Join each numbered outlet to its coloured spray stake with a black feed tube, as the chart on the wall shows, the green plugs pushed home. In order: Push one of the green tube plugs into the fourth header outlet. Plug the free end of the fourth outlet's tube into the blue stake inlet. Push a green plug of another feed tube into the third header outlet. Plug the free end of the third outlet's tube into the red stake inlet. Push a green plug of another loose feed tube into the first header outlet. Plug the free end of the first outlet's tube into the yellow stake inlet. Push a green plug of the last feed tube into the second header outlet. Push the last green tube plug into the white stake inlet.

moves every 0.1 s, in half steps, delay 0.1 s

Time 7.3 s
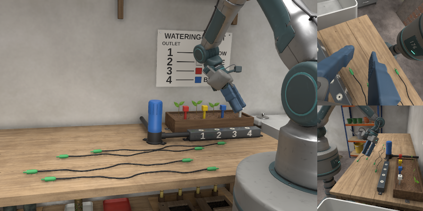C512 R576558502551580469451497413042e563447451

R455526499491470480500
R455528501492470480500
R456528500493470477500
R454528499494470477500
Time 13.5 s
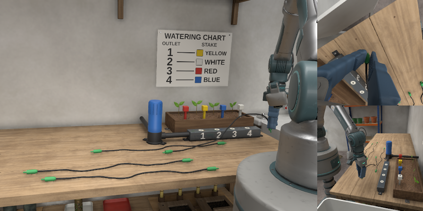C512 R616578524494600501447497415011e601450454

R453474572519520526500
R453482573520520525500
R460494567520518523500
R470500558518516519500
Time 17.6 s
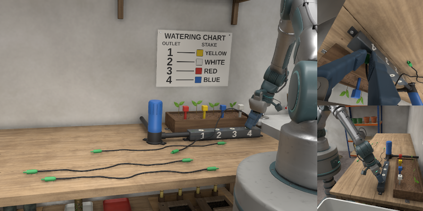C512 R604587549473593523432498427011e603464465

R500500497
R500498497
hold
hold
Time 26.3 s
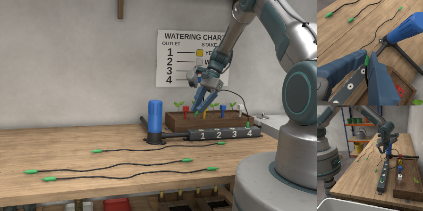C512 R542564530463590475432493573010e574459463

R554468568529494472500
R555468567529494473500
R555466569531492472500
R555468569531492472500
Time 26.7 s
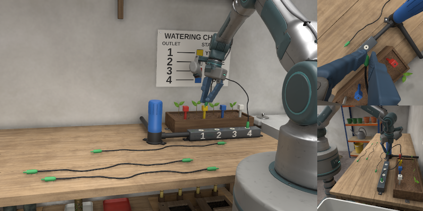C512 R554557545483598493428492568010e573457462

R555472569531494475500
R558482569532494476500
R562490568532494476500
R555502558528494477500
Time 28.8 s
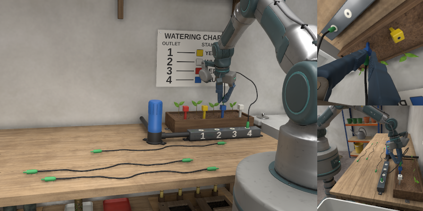C512 R577564573512595530419491559010e576464467

R500506500
R500510500
R499508498
hold
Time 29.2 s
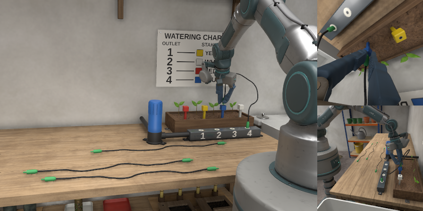C512 R577565574512595530419491559010e576465468

hold
hold
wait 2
R496504495
R498504494
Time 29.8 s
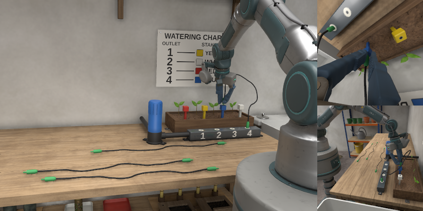C512 R577565574512594530419492559010e576465468

R498510494
R498514494
R498518494
R498522494
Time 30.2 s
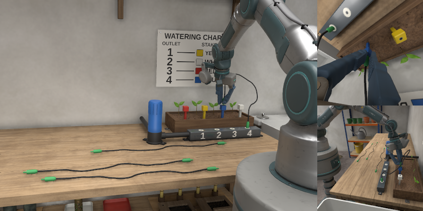C512 R577566573512594531419491558009e575465468

R498524494
R499524496
hold
hold
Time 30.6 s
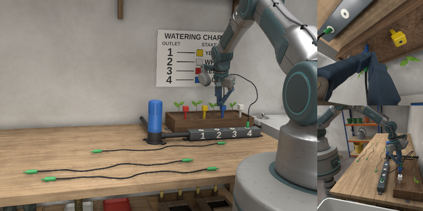C512 R576568573512594531419491558000e575465468

R504498499
R504490499
R504488499
R503488498
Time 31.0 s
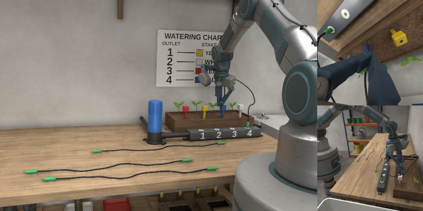C512 R577567573512595530419491559000e575465468

hold
hold
hold
hold
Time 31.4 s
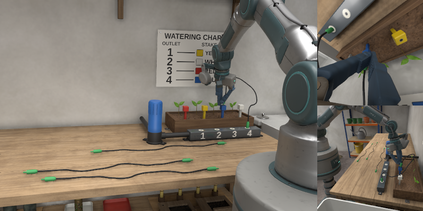C512 R577567573512595530419491559000e576465468

hold
E498499
E483495
E454489
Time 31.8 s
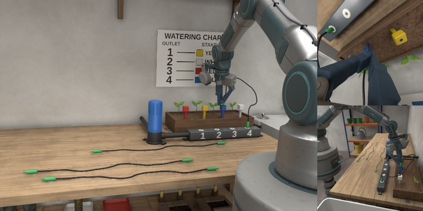C512 R577567573512595530419491559000e576465468

E420481
E390474
E374471
E375471
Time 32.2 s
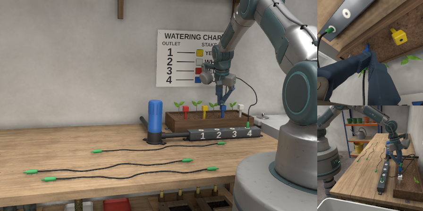C512 R577567573512595530419491559000e575465468

E392475
E424482
hold
hold
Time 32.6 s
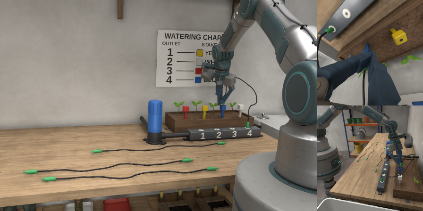C512 R577567573512595530419491559000e575465468

hold
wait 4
R500498497500500500516
hold
hold
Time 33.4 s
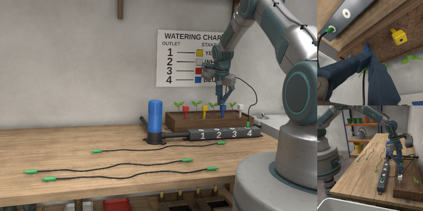C512 R577567573512595530419491559000e575465468

hold
hold
hold
hold
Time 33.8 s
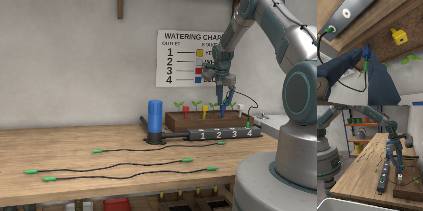C512 R577567573512595530419491559022e576465468

hold
hold
hold
hold
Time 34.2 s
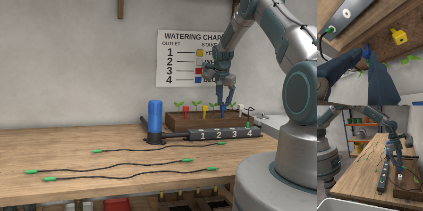C512 R577567573512595530419491559022e576465468

hold
R501484504500498500506
R502472514500494500500
R503474519496484498500
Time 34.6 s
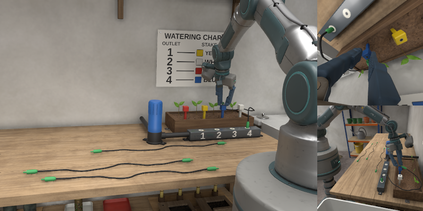C512 R577566574512595530419492558022e576465468

R503486521492474497500
R506494526490468497500
R506496527489466498500
R506498522490468499500
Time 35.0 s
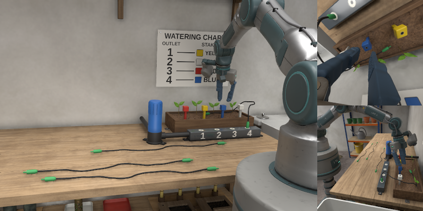C512 R578562580508596526409496541028e578474473

R504498518492474497500
R502496512495480498500
R501498508497486499500
hold
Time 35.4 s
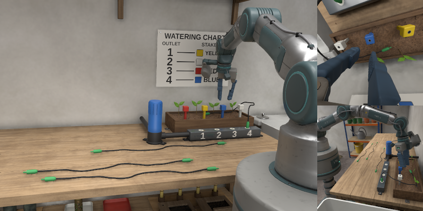C512 R579563584505598521403500524028e579483477

R500498498500498500500
hold
hold
R497496497
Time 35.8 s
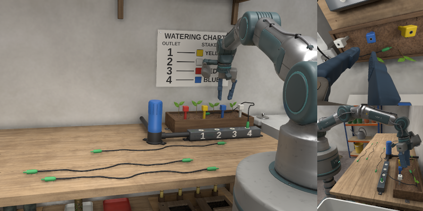C512 R579563585504598521402500522028e579484477

hold
hold
hold
E508502
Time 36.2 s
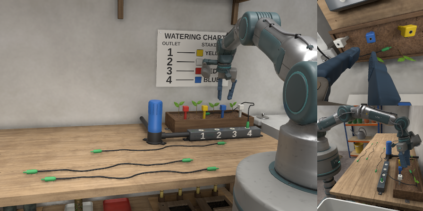C512 R579563585504598521402500522028e579484477

E531507
E564515
E597523
E619528
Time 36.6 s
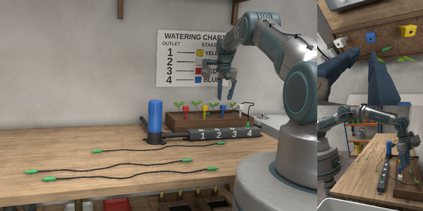C512 R579563585504598521402500522028e579484477

E627530
E618528
E594522
E558513
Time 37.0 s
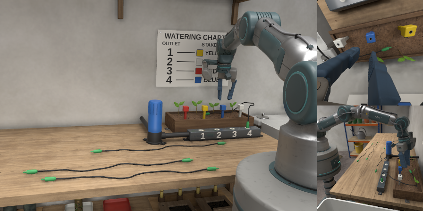C512 R579563585504598521402500522028e579484477

hold
hold
hold
hold
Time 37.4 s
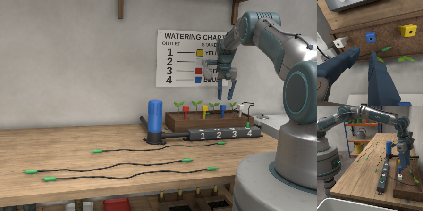C512 R579563585504598521402500522028e579484477

hold
hold
R506494499500494498503
R514490499499486494503
R525488501500478492503
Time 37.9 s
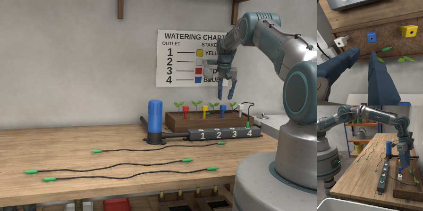C512 R580562585505598521402501519031e579484477

R531484502502474489500
R535482503502470488500
R536484503503468486500
R538488503502466486500
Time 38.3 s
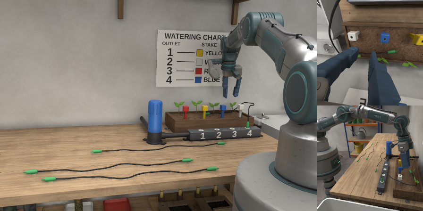C512 R588559587509597524401510496031e582483477

R538490503502466486500
R538492506505466486500
R540494504506468489500
R540496503507468489500
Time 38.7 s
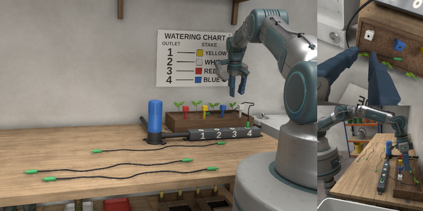C512 R597558588511595529406520471031e586480476

R539500503506468487500
R537504505507466488500
R535506504509466489500
R536508505510468489500
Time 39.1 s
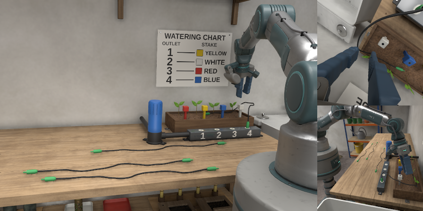C512 R605560590511593536418529450031e590477474

R535510504511468490500
R532514507508468491500
R529516508509468492500
R522518508509470492500
